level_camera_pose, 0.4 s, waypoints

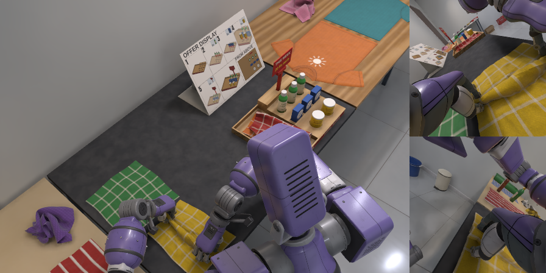R -19 1240 524, -2 100 -3, -66 -3 -75, 27, tips 15 26 124, 21 68 125, 4 68 125, -13 68 122. L -169 1241 657, 1 100 2, -66 2 -75, 0, tips 16 -39 123, 22 -53 125, 4 -52 125, -13 -47 122. Base. Camera 1256, -2 77 64, 100 3 0
R495810381498600497434497425027t500500500i500500500m500500500r500500500 L458810414501600502434502425000t500500500i500500500m500500500r500500500 B500500500

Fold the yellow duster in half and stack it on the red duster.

R495811381498600497434497425011t500503500i500495500m500497500r500496500 L457811414501600501434501425000t502481492i498514494m500505497r500499500
